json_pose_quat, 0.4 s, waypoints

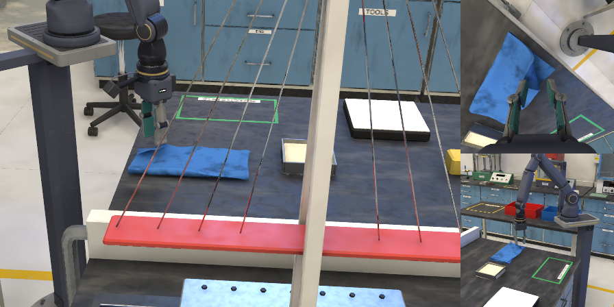R 440 -9 872, 0 0 -100, -100 7 0, 36. Camera 1433 -734 1467, -64 61 -46, 68 74 3
{"arm": {"position": [0.440, -0.009, 0.872], "rotation": [0.002, -0.680, 0.733, 0.000], "gripper": 0.036}}

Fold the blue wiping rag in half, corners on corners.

{"arm": {"position": [0.453, -0.002, 0.902], "rotation": [0.003, -0.598, 0.801, -0.001]}}
